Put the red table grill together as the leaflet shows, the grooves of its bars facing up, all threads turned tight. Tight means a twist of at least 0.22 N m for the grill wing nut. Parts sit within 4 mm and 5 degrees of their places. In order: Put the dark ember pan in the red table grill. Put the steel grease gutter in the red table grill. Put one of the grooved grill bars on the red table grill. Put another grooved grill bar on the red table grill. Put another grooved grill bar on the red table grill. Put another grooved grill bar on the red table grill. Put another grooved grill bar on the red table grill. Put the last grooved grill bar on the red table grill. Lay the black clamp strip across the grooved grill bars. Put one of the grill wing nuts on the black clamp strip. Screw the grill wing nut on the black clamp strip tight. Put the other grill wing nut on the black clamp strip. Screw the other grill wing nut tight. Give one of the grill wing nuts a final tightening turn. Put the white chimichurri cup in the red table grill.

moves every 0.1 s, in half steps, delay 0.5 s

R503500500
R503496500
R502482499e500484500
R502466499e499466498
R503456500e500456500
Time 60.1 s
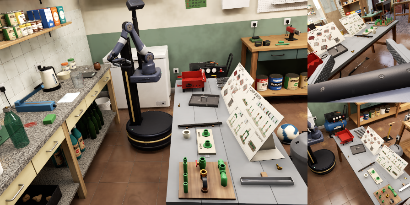C526 R420650761564507423423497436110e431581831

R503448500e507454503
R503450500e505456504
R503456500e501458502
R502460499e499460498
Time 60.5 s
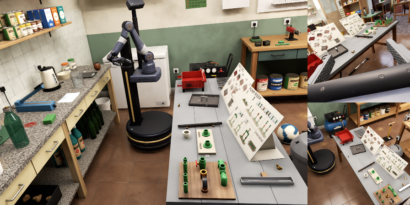C526 R420647761564507423423498436110e431580831

R502458499e500458500
R503460500e500460500
R501464502e497462500
R501476502e489468495
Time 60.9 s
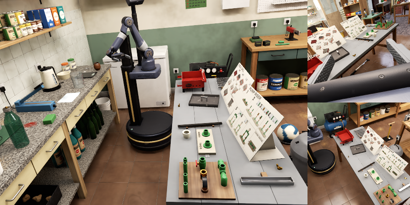C526 R421637761564507423423497436110e432570831

R502490499
hold
hold
hold
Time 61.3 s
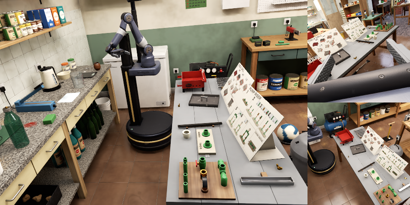C526 R421628761564507423423497436110e432561831

hold
B500499500
B501495500
B502487501
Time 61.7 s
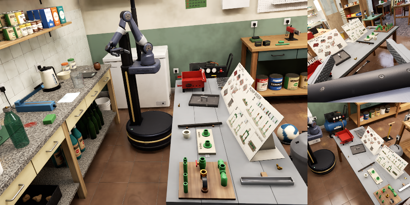C526 R420626761564507423423498436110e431557831

B503478502
B505469502
B506462502
B507455503
B508449503
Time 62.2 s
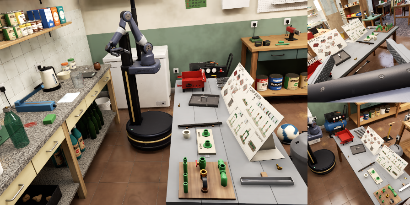C526 R420626761564507423423497436110e431557830

B509444503
B510438504
B510435505
B510432505
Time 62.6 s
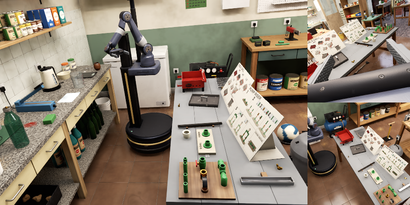C526 R421626748564507424424497435110e431557817

B511430504
B511431504
B511431505
B511432505
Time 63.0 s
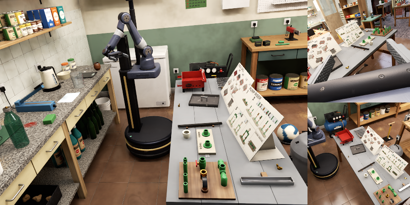C526 R422626723565507424424497435110e431557793

B510435504
B510439504
B509444504
B508449503
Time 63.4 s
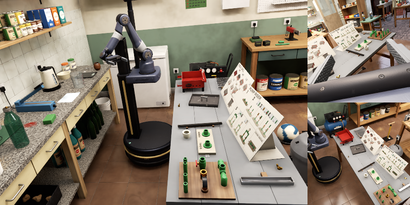C526 R423626692566507425425498434110e431557762

B506456502
B506463502
B505470502
B503478502
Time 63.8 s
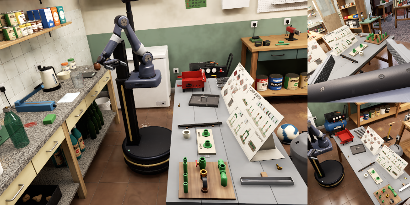C526 R425626663567507426426498433110e432557733

B502487501
B501495500
B502495500
B505490500
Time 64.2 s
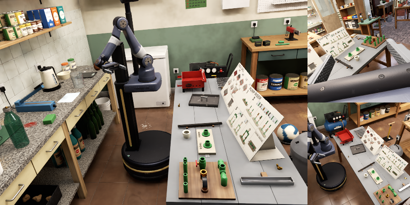C526 R426626643568507427427498432110e433557713

B508482500
B511474500
B515467500
B518461500
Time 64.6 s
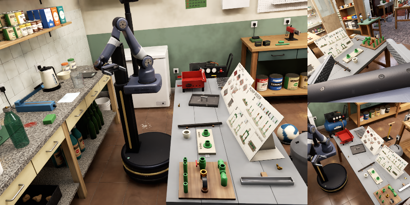C526 R426626636568507427427498432110e433557706

B520456500
B522451500
B525446500
B526442500
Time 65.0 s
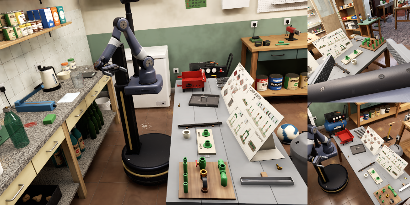C526 R429625629568507427427497432110e435557699

B527439501
B529436501
B529436500
B529435500
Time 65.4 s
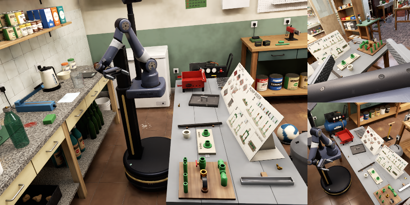C526 R435626609568507427427497432110e442557679

B529436500
B529436500
B527439500
B526442500
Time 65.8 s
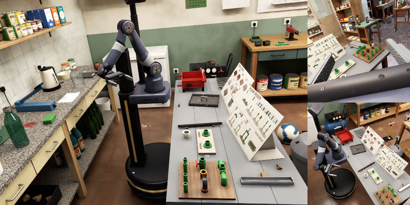C526 R444626581568507427427498432110e450557652

B525446500
B523450500
B520455500
B517462500
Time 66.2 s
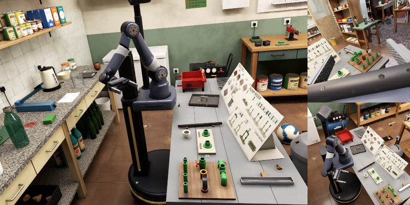C526 R453626552568507427427498432110e460557622

B515467501
B512474501
B508481500
B505489499
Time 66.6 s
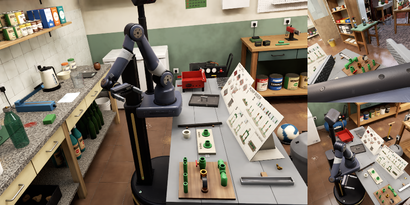C526 R461626527568507427427498432110e468557597

hold
hold
hold
hold
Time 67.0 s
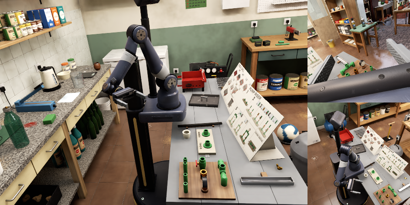C526 R466626511568507427427498431110e473557582

hold
R530500498504498499460
R558500495508496497460
R588500496512494496460
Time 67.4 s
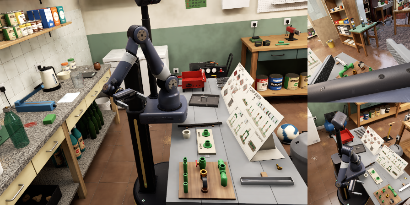C526 R467626509568507427427498432110e474557579

R605502499514492495460
R614504505515490497460
R615506509518490497460
R613510513517488500467
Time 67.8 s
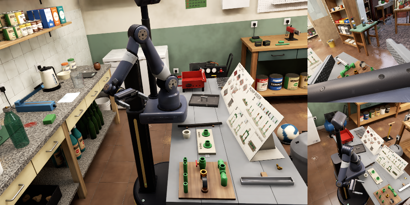C526 R471626508569508428428499431105e475556579

R611512511517488500500
R610514503517488503500
R610518495518486504500
R611520490519484506500
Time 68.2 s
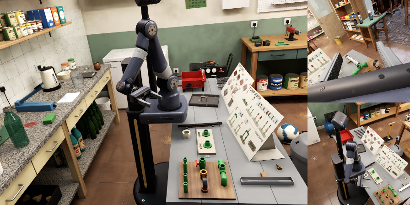C526 R493627508573513433432509427069e486552580

R609522491519486509500
R608524496516486508500
R611526504517486507500
R607526512517488507500
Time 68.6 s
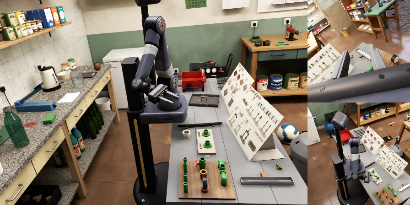C526 R518629509579522442439518423041e498549584

R607526522517490510500
R603528530517490510500
R600530539516490508500
R595532547516490508500
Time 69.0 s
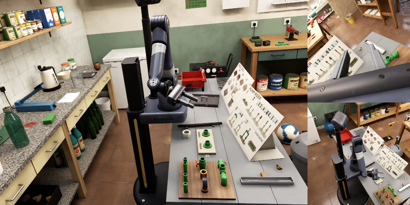C526 R542635508583533455446526420041e505548585

R593534554515490511500
R589536562517490513500
R580538568515492514500
R575540574515492514500
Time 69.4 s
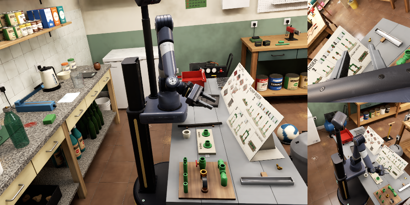C526 R565641513584544467451533419041e510548584

R570540580513492515500
R560542585512492516500
R554544592512492516500
R546544595510492517500
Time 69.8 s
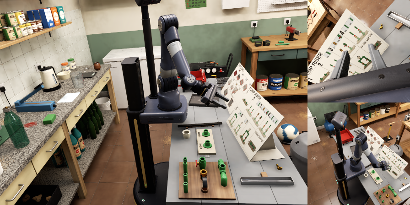C526 R585648526581554478453538420041e516549584

R537544594507492517500
R528546598506492518500
R518546600505494521500
R509546602502494520500
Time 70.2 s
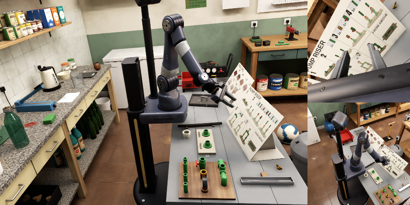C526 R599657544575565488453540422041e522549585

R501548600500492520500
R492548599498492521500
R484548598496494522500
R473548596494494522500
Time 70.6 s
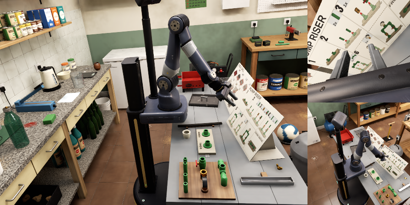C526 R607667565566575496452538421041e530550587

R463550593489492523500
R452550588485490520500
R446550586482490520500
R439546576478490518500
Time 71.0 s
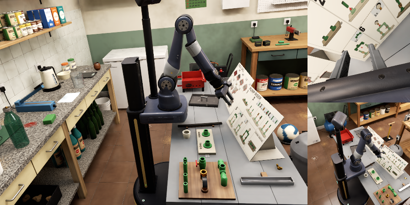C526 R607678587553585498450529419041e538552594

R435546571474490516500
R447540570474490509500
R463534576474488501500
R486530586479488495500
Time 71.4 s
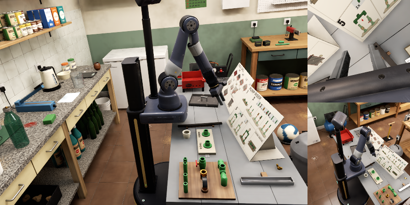C526 R598689608539592491451513414041e546555605

R507524599487490489500
R517520603492492486500
R516518604497492485500
R511516608501492484500
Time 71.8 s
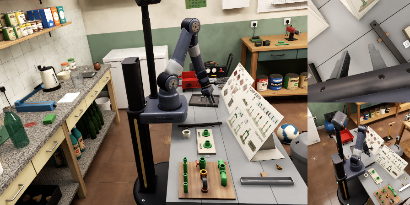C526 R587698624532592476457492410041e551561625

R506514609502494486500
R500514610504494485500
R494514608506494484500
R489514609507494485500
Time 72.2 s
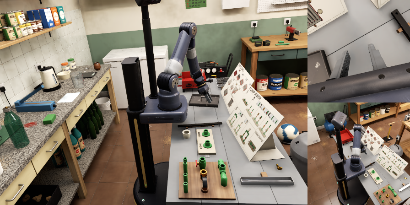C526 R588704646542586469462485408041e550570646

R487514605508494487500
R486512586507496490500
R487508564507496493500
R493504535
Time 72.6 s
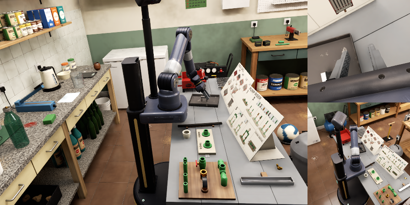C526 R588707670552581473465491407041e544579660

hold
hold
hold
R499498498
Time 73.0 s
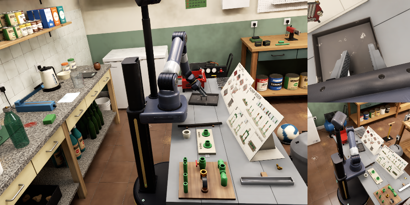C526 R585710691560577478468498405041e537587670

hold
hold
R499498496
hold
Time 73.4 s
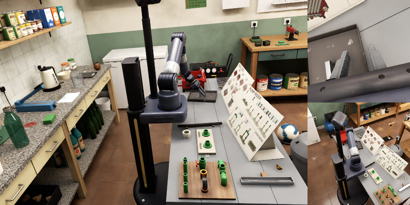C526 R585710694561577480469500405041e536589672

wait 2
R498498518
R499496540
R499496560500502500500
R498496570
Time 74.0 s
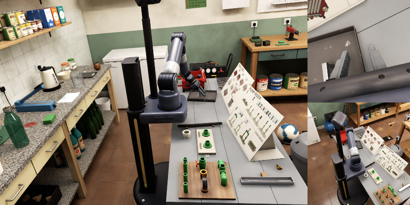C526 R585710694561577480469500405041e536589672

R498496563
R499496547
R499498526
hold
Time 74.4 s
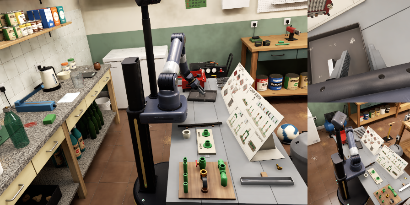C526 R585710700561577480469500405041e535590673

R499498498
hold
R500498500
R504500509
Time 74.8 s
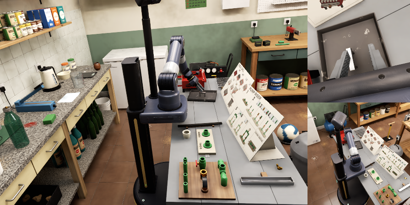C526 R584709712561577479468500405041e533595677

R508502521502500499500
R512510523503500500500
R511516519503498500500
R509524509
R506528501
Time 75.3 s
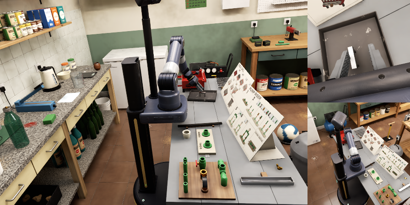C526 R584709713561577479468500405041e533596677

R503528498
R502526499
R502522499
R500516497
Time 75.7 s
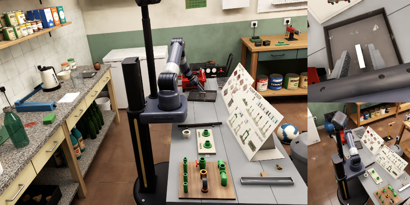C526 R587712718561577481469501405041e534600679

R500508497
hold
hold
R499498498500500500460
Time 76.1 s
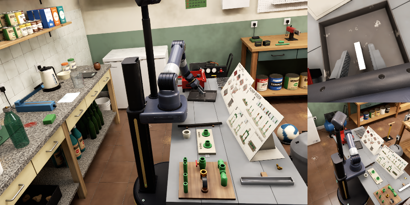C526 R587718718561577481469501405041e535605681

hold
hold
hold
hold
hold
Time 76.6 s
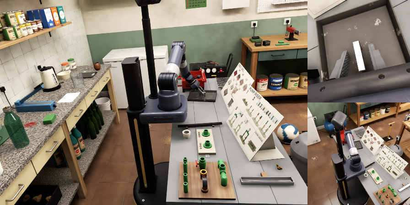C526 R587720718561577481469501405041e536606681

hold
hold
R500490497
R500480497
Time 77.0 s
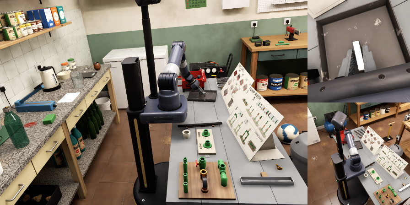C526 R587720718561577481469501405014e536606681

R500462497
R498446494
R491438474497496500500
R487438450493492500500
R483446428490488500500
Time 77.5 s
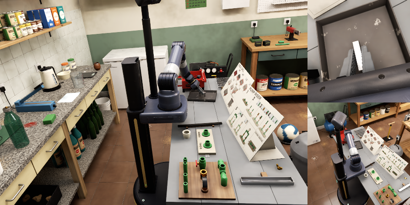C526 R587720718561577481469501405014e536606681

R479450412488486501500
R475448407490482503500
R474446413495478503500
R473444421498474504500
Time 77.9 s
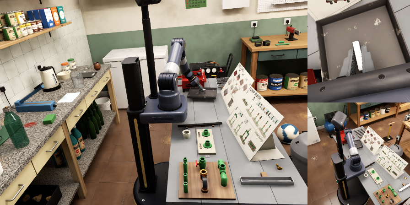C526 R587711715561577481470500405014e535598678

R472444437500470503500
R472446461505468504500
R476450483510468503500
R480454507512470503500
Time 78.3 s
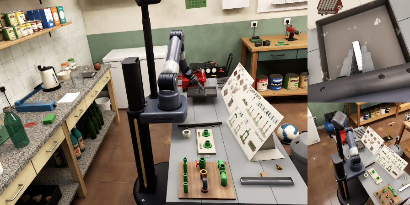C526 R583701698562577483482493402014e533582668

R481458521512470503500
R481460536514468502500
R481460543514468502500
R480462548514468502500
